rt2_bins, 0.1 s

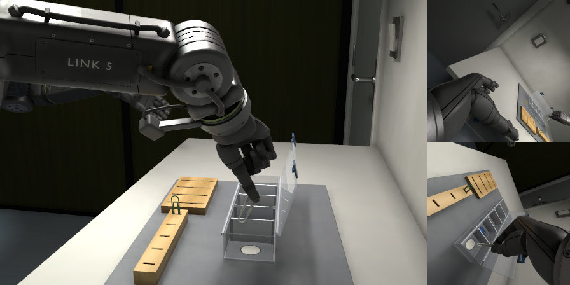R 652 -253 95, 37 -10 -92, 9 99 -7, 0, tips 12 35 105, 14 42 105, 6 37 57, -8 35 51, -18 34 46. L 399 286 128, 34 -94 -8, -85 -34 41, 81, tips 13 10 103, 18 -89 104, 3 -89 105, -11 -90 102, -24 -88 86. Base. Camera 641 -791 302, -7 97 -25, 100 7 -1

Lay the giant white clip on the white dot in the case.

0 128 128 128 128 128 128 255 128 128 128 128 128 128 128 128 128 128 128 128 128 128 128 128 128 128 128 128 128 0 128 128 128 128 128 128 128 128 128 128 128 128 128 128 128 128 128 128
